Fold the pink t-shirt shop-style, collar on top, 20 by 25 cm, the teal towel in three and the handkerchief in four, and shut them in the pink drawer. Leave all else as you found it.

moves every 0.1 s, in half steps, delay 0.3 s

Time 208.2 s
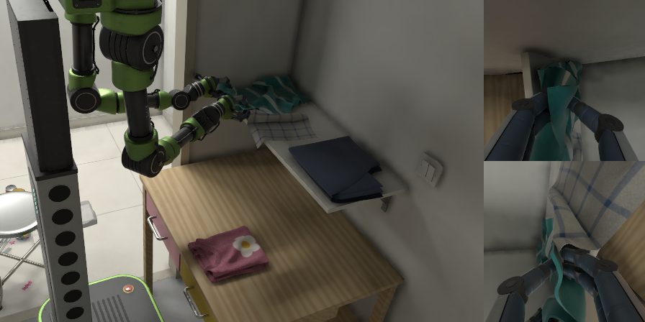C535 R531747675569539561485590459000t500487644i512504646m488502645e452727557 L513743710570532563541409501000t500508646i512495648m488496647e388727641

R504462495 L500470497
R504466495501498498500 L500470497500502497500
R502470494501498498500 L500476497500502497500
R501476496 L500480497
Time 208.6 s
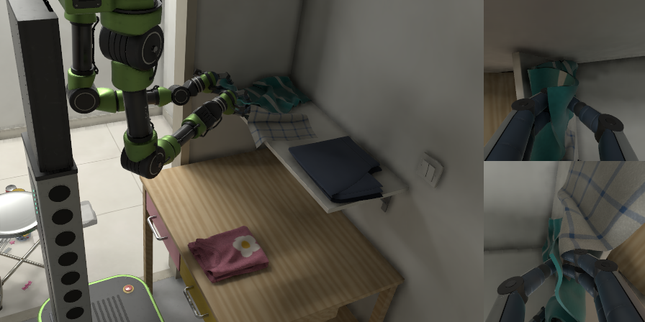C535 R532740674568539563486590460000t500487644i512504646m488502645e452727556 L513738709572533562540408502000t500508646i512495648m488496647e387727641

hold
hold
hold
hold
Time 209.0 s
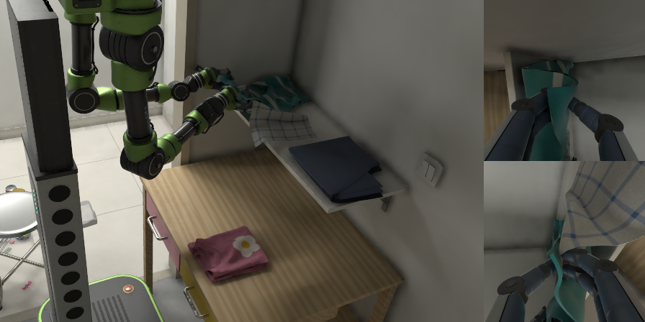C535 R533735674567538564487591460000t500487644i512504646m488502645e452727555 L514734709573532561539408502000t500508646i512495648m488496647e387727641

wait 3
R500506497 L497504498
R501514498500502500500 L494508498
R503522500 L492514497502498501500
R503526500499504502500 L491516496
R504530501499504502500 L491520496502498501500
R504532501499504502500 L490520497502498501500
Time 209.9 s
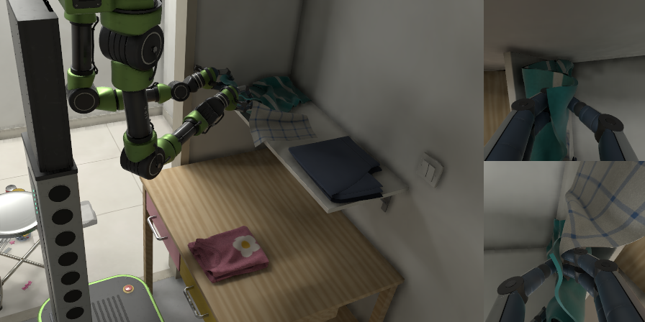C535 R533736674568538563487591460000t500487644i512504646m488502645e452727555 L513735709573532561539408502000t500508646i512495648m488496647e387727640

R504532501497504500500 L490520497502498501500
R504532501497506500500 L488520496502498501500
R506532499 L488520496502498501500
R504530498499504502500 L490516497502498501500
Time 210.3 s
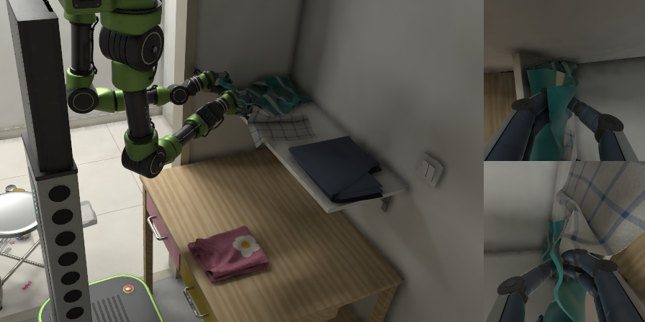C535 R534742674569539561485590460000t500487644i512504646m488502645e453727557 L512738709571532562539408502000t500508646i512495648m488496647e386727640

R504526498499504502500 L492514497
R503522500499504502500 L492512497502500501500
R501514498 L495508496
hold
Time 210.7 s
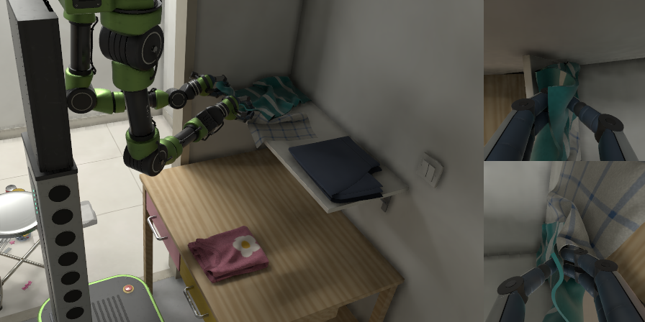C535 R535748674570540559484590459000t500487644i512504646m488502645e454727559 L510742709570532563540408501000t500508646i512495648m488496647e385727640

hold
hold
hold
R500496500t500521489i500484491m500485492
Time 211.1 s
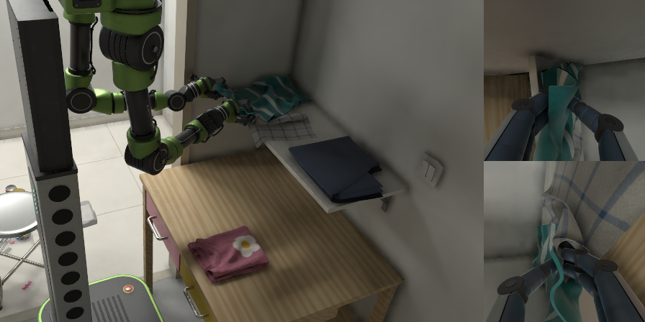C535 R536751674571541558482589459000t500487644i512504646m488502645e454726560 L509744708570532564541409501000t500508646i512495648m488496647e385727640

R500492503501500498500t500513495i500493496m500495497
R500490503t500501499i500506499m500508500
R499490502t500498501i500509500m500511501
R499490502t500491502i500515501m500516501
R499490502501500498500t500494502i500510501m500509501
R499492502t500492500i500510500m500509500
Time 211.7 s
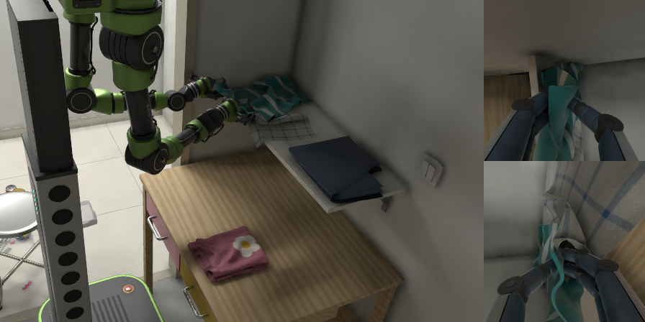C535 R536750675571540558483590459000t500488644i512505646m488505646e454726560 L509744708570532564541409501000t500508646i512495648m488496647e385727640

R500494500t500497500i500504500m500504500
R496494499503500500500t500494500i500506500m500507500
R492494497
R486494495504500498500t500494500i500505500m500509500
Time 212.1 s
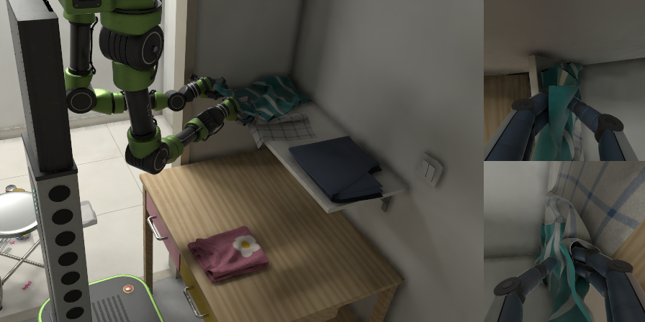C535 R536749675571539558483590460020t500481646i512518646m488518646e455726561 L509744708570532564541409501000t500508646i512495648m488496647e385727640

R480494493
R476496492502498497500t500495500i500505500m500506500
R474498491t500496500
R477498490504498498500t500496500i500504500m500502500
